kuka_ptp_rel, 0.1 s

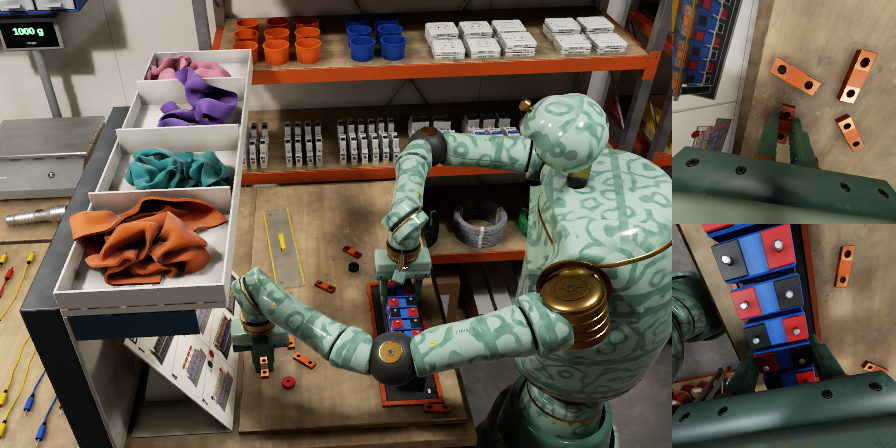R joints 102 0 -90 96 -124 110 132, 399 76 97, 0 0 -100, 95 30 1, 58. L joints 82 25 -59 52 103 -119 -6, 646 270 31, 0 0 -100, -93 -38 0, 15. Torso joints 275. Base. Camera 265 1084 1077, 21 -77 -61, -97 -25 -2

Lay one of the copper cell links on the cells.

R: PTP_REL {A1 -0.07, A2 -0.01, A3 -0.09, A4 -0.15, A5 -0.01, A6 -0.07, A7 -0.13}
R: GRIP(71.8)
L: PTP_REL {A1 0.57, A2 0.41, A3 -0.04, A4 1.14, A5 1.32, A6 -1.47, A7 1.52}
L: GRIP(8.3)
